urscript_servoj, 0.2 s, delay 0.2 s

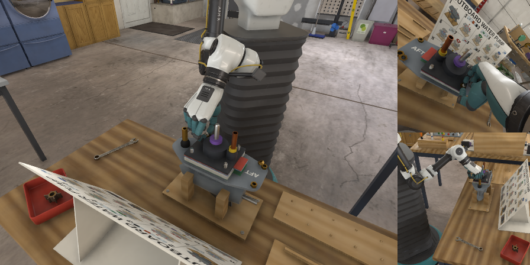R joints 8 7 108 -19 -89 43, 443 -337 192, -1 0 -100, 69 -72 0, 5, tips 17 31 106, 18 60 107, 7 43 73, -10 40 64, -22 39 58. Torso joints 450. Base. Camera 891 -458 562, -77 18 -61, 21 98 1
servoj([0.1373, 0.1209, 1.8763, -0.3386, -1.5557, 0.7441])
rq_move(241)
set_thumb([0.017, 0.031, 0.106])
set_index([0.018, 0.060, 0.107])
set_middle([0.007, 0.043, 0.073])
set_ring([-0.010, 0.040, 0.064])
set_little([-0.022, 0.039, 0.058])
set_torso([0.450])
set_base([0.000, 0.000, 0.0000])

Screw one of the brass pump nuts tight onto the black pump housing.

servoj([0.1339, 0.1177, 1.8798, -0.3430, -1.5509, 0.7523])
rq_move(255)
set_thumb([0.018, 0.037, 0.104])
set_index([0.019, 0.053, 0.105])
set_middle([0.007, 0.044, 0.073])
set_ring([-0.010, 0.041, 0.065])
set_little([-0.021, 0.039, 0.059])
